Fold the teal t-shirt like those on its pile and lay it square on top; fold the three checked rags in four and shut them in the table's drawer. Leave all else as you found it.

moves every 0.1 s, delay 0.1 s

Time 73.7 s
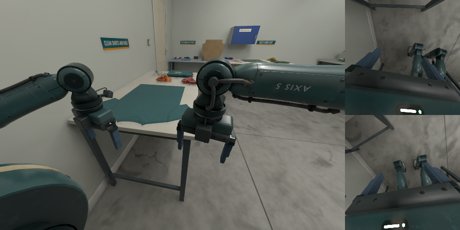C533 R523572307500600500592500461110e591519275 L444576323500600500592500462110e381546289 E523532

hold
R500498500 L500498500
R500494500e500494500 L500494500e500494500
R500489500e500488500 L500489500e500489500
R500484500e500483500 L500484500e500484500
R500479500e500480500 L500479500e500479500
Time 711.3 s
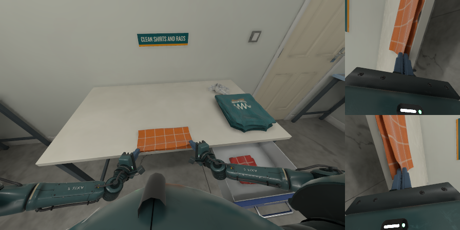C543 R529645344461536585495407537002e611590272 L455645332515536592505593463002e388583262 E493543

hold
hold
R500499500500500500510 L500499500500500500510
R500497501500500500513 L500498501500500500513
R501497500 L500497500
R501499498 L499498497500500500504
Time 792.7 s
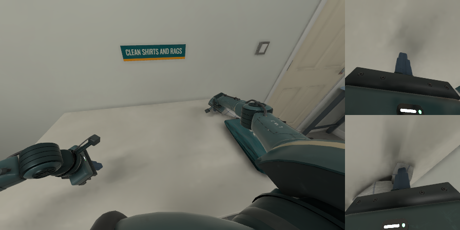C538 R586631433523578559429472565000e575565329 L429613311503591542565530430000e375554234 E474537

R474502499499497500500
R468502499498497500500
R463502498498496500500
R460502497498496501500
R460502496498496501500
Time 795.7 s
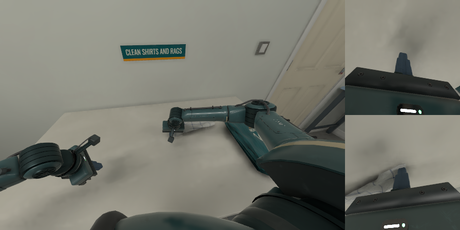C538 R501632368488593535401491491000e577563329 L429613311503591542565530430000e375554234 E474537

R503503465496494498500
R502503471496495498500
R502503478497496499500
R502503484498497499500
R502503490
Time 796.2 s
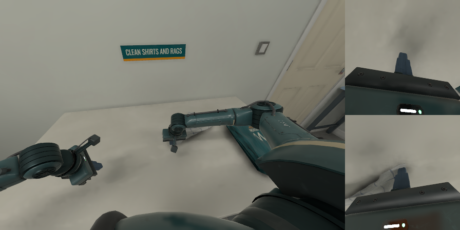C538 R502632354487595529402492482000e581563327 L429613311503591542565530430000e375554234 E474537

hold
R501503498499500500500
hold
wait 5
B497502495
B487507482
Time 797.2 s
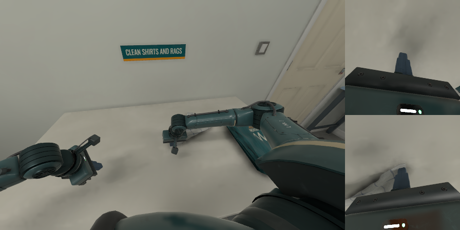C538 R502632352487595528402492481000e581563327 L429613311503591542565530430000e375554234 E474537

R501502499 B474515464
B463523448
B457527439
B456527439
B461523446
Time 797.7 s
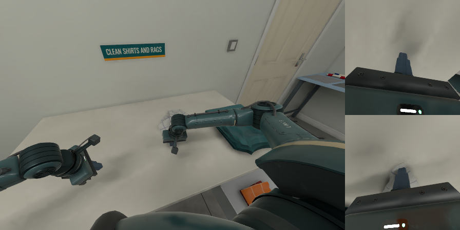C538 R502632352487595528402492481000e579563332 L429613311503591542565530430000e375554234 E474537

B472517460
B485509478
hold
hold
hold
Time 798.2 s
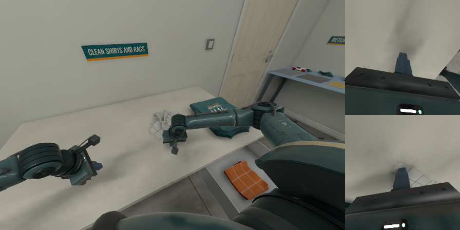C538 R502632352487595528402492481000e582563327 L429613311503591542565530430000e375554234 E474537

hold
hold
R500500500
E510503
E533510
E559518
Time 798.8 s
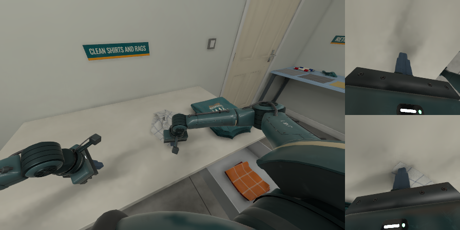C538 R504632352488595528402492483000e583563325 L431613312504591542564530429000e376554237 E475538

E573522
E564519
hold
hold
hold
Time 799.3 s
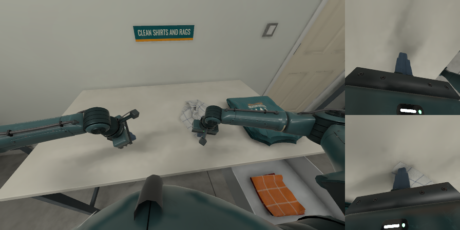C543 R541630346496595531401492513000e608561298 L459611330516591539540530413000e384552274 E492543

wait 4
R500501500
R500502500
R500503499500501500500
R500503497499502501500
R499503493498504501500
R499503489498507502500
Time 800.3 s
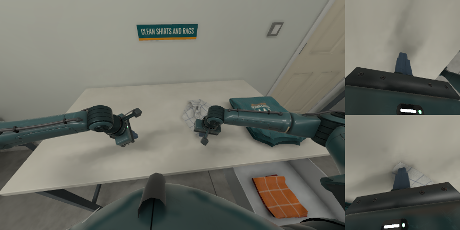C543 R542630346497595531401492515000e609561296 L460611330517591539539530413000e384552276 E493543

R498503485497510502500
R499503482496513503500
R498503478495515504500
R498503476494516504500
R497503476494517504500
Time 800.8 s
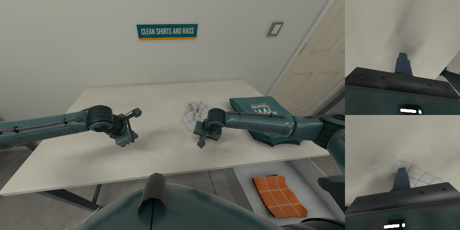C543 R541630338497596527407488534000e610562295 L460611330517591539539530413000e384552276 E493543

R497503475495517504500
R497503475495517504500
R498503477495516504500
R498503479495515504500
R498503482496512503500
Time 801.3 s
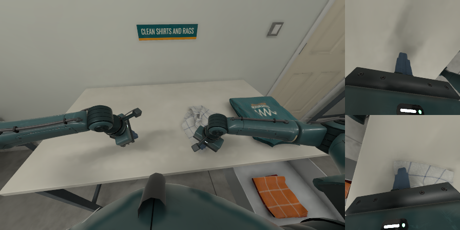C543 R539630326497598519422485561000e611565293 L460611330517591539539530413000e384552276 E493543

R499502486497509502500
R500502490497507501500
R500502494498504501500
R499502497
hold
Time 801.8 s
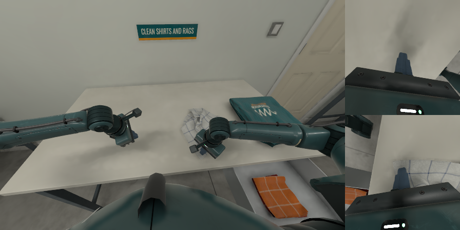C543 R539630319496599515434486573000e612566291 L460611330517591539539530413000e384552276 E493543

hold
L507500506501503500500
R500503499 L515500512501506500500
L523500518502509499500
R500502499 L528501523503511499500
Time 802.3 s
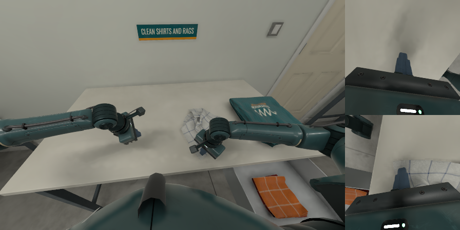C543 R538630319495599515434485573000e612566291 L464611334519590539534531411000e386553278 E493543

L533502526503513499500
L536501526503513499500
L537501526504514498500
L537503526504514498500e528502520
L536504525504514498500
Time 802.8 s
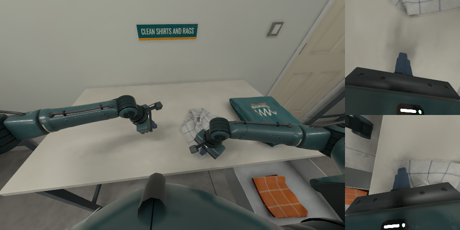C543 R538630319495599515434485573000e612566291 L482611347531587538512536407000e399555289 E493543

L536503524504514499500
L536505523503514498500
L537506522502514497500
R500503500 L537510521501514497500
L537513520500513497500
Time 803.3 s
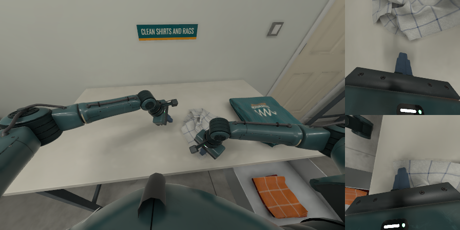C543 R538630319495599515434486573000e612566291 L502614360543584532490540409000e416558298 E493543

R500502499 L534516518500512497500
L531517516500511497500
L525514513500509497500
L518511509500507498500
L509506505
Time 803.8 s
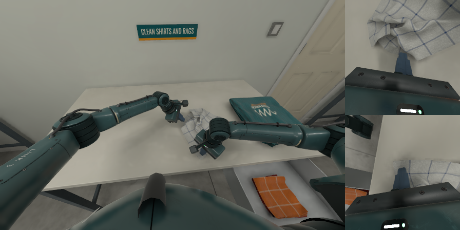C543 R538630319495599515434486573000e612566291 L518622368552582522473540412000e437566301 E493543

hold
hold
hold
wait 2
L501503502
L502506503
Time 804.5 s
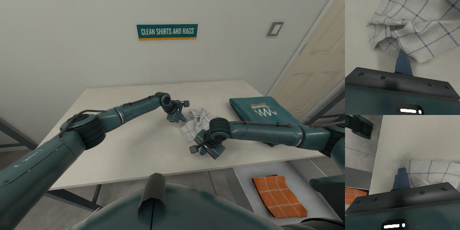C543 R538630319495599515434485573000e612566291 L519623368553582521472541413000e441567301 E493543

L503507503
L503506503
L503507503
L503507503
hold
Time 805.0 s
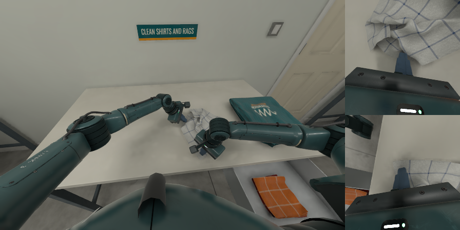C543 R538630319495599515434485573000e612566291 L521627370553582521472540413000e445568301 E493543

L501501501
hold
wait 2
L500501500
L500502500
L500502500
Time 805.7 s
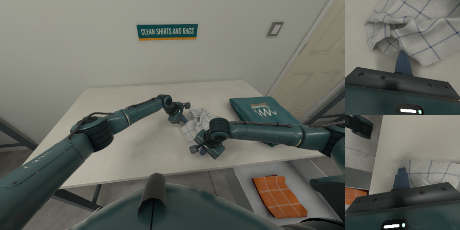C543 R538630319495599515434485573000e612566291 L521628370553582521472541413000e446569301 E493543

L500502500
L500502500
L500502500
L500502500
L500503501
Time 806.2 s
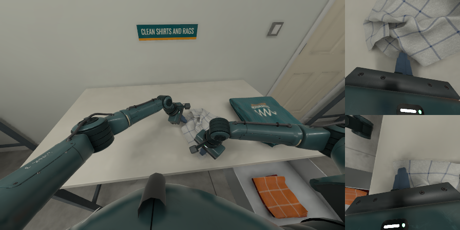C543 R538630319495599515434485573000e612566291 L521629370553582521472540413000e447569301 E493543

L498503502
R500503500 L495503504500499500500
L491503508501497500500
L488503512502497501500
L484503514502496502500
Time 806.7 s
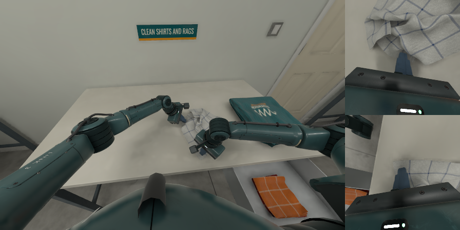C543 R538631319495599515434485573000e612566291 L520629372553582523474542413000e447569301 E493543

L481503514502495502500
R500502500 L477503511502494503500
L475503506502493504500
L474503500501493504500
L473503494501493504500
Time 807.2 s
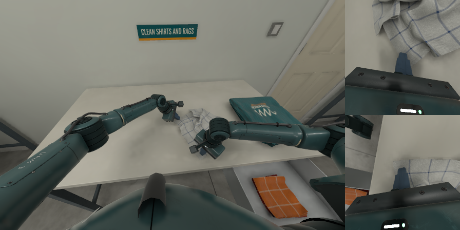C543 R538630319495599515434486573000e612566291 L510629378548582531480544413000e441569301 E493543

L473503489500493505500
L473503486500493505500
L474504483499493505500
L475503481499493504500
L477503480498493504500
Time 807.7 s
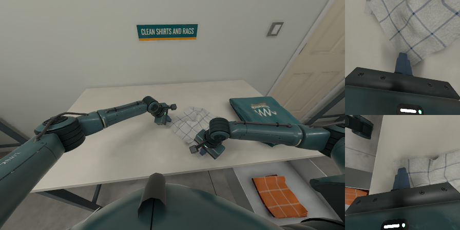C543 R538630319495599515434486573000e612566291 L496629372537585537488544411000e425567299 E493543

L479503480498493504500
L480503480497494503500
L481503479497494503500
L482503478498493503500
L484503478498493503500
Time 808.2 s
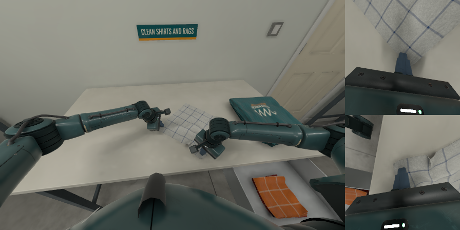C543 R538630319495599515434486573000e612566291 L486629362528588539496541409000e413565295 E493543

L485504477497494503500
L486504476496494503500
L486504475496494503500
L487504475496493502500
L488504474496493502500
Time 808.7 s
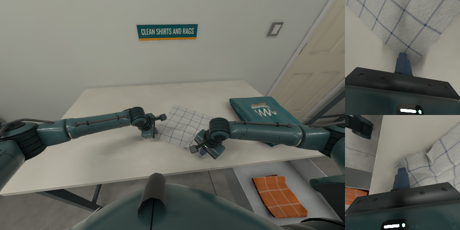C543 R538630319495599515434486573000e612566291 L478629350519590538505538408000e405564291 E493543

L489504473496494502500
L490504473495494502500
L491503472495494502500
L493503472495494502500
L495503472495494501500
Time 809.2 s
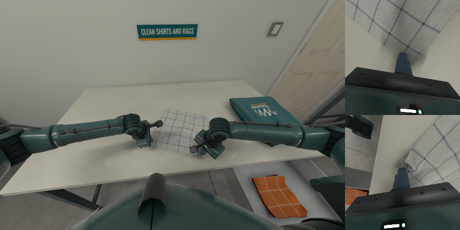C543 R538630319495599515434486573000e612566291 L474629338513593535513533407000e399565287 E493543

L496503472495494501500
L496503472495494501500
L497503473495494501500
L498503475496495501500
L499502479496496501500
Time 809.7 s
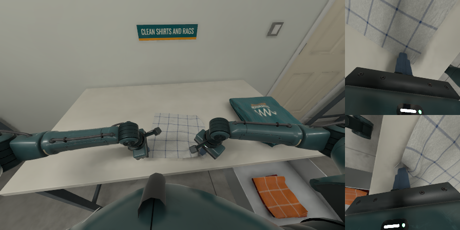C543 R538630319495599515434486573000e612566291 L471630323508596528524526406000e396566284 E493543

L499502482496496500500
L499503487497497500500
L500502491
R500503500 L500502495
hold
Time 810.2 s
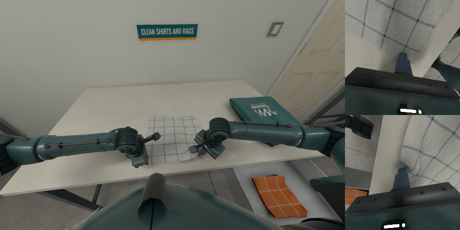C543 R538630319495599515434486573000e612566291 L471630315506597524529522407000e396567283 E493543

R500502500
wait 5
R500502499500499500500 L499502499
R500502499500497499500 L499502498499500501500
R501502498499495499500 L499502497
R501502497499493499500 L500502496
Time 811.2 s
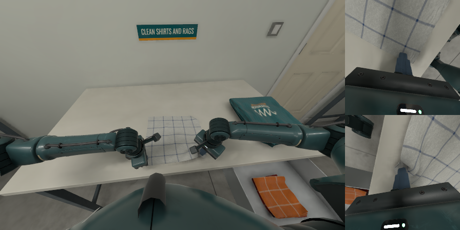C543 R538630319495599515432486572000e612566291 L471630314506597524529521407000e396567283 E493543

R501502495499490499500 L500502495499500500500
R501502494499488498500 L500502495498500500500
R501502495499487498500 L499502494
R501502494499486498500 L499502493499501501500
R501502493499484498500 L499502493498501501500
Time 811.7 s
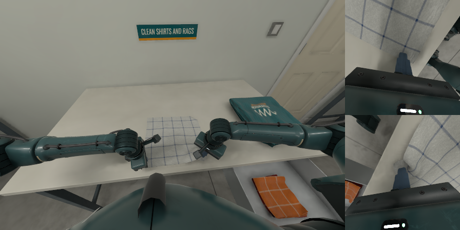C543 R539630317495599513418489557000e613565291 L471630311505597522528520406000e395567283 E493543

R502502493499483497500 L499502493
R502502493499483497500 L499501493498500501500
R502502493499483497500 L499501492
R502502493499483498500 L500502492498501500500
R501502493499484498500 L499502493498501500500
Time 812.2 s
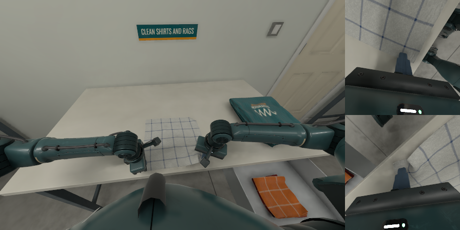C543 R539631313496599510405494530000e613564291 L471630308504598520527518405000e395568282 E493543

R501502494499485498500 L499502493
R501502494499486498500 L499501494499500501500
R501502494499487498500 L500502494
R501502495500489498500 L500502495499500501500
R501501496500491498500 L499501496
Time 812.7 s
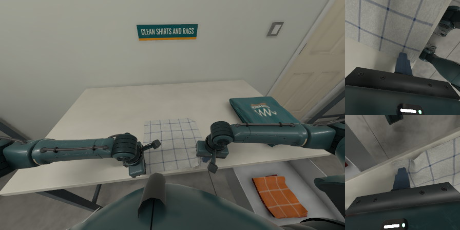C543 R539631310497600508400497505000e613563291 L470630305504598518526516405000e395568282 E493543

R501502497499493499500 L499502497499501500500
R501502498499496500500 L500502498
R501502499500498500500 L500501498499500500500
hold
L500502500
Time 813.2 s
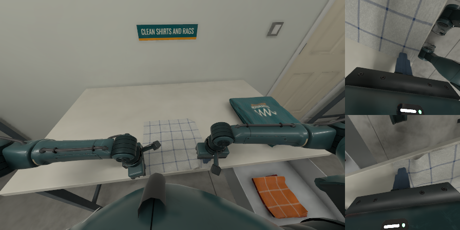C543 R540631309498600507400498496000e613563291 L470630304504599516526515405000e395568282 E493543

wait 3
L500501500
R501502499 L500501499
R501502498499499499500 L500501498
R501502496499497499500 L500501496
R502502494499496499500 L501501494500501500500
R503502492498495499500 L501501492499501500500
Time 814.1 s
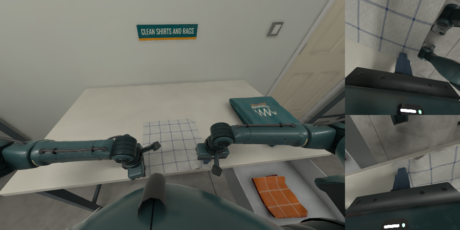C543 R540631308498600507400499493000e613563292 L470630302504599516526515405000e395568282 E493543

R503502491498494499500 L501502491499501500500
R502501491498494499500 L501502491
R502502491498495499500 L501501491
R502502493499496499500 L501501493499501500500
R502501495499497500500 L500501495
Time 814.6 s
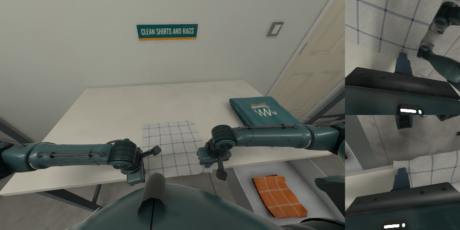C543 R541631304499600503401500484000e614563291 L471630298504599516524514404000e395569281 E493543

R501501497499498500500 L500501497
hold
R500502500 L500501500
R500502500
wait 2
R500499500 L500499501
R500493500e500493500 L500493501e501493501
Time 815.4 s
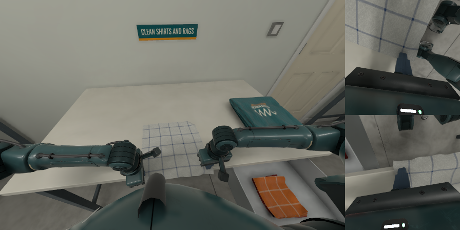C543 R541631303500600503402500482000e614562290 L471630297504599515524514404000e394569281 E493543

R500484500e500484500 L500483501e501484501
R500476500e501478500 L500475500e501478501
R500477500e501479500 L500477500e501479501
R500481500e500481500 L500481500e501482500
R500482500e500482500 L500482500e501482500
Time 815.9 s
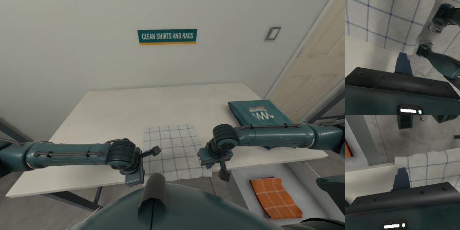C543 R541629303499600503402500482000e615562291 L471628297504599515524514404000e394569281 E493543

R500482500e500482499 L500482500e501482500
R500484500e500482499 L500484500e501482500
R500490501e499486500 L500491500e501486499
Le501494499
L500500500
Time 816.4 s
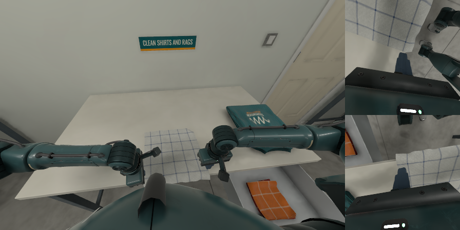C543 R541631303500600502402500482000e614563290 L471630297504599515524514404000e394569281 E493543

hold
hold
hold
B496499500
B485496500
B469491500
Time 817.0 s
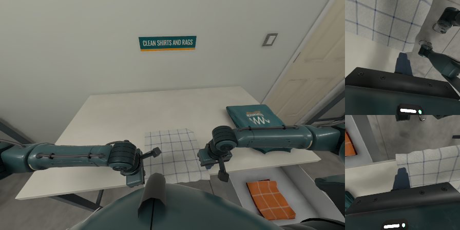C544 R541631303500600502402500482000e615562290 L471630297504599515524513404000e395569280 E493543

B455488500
B447486501
B445485501
B448485500
B455488500
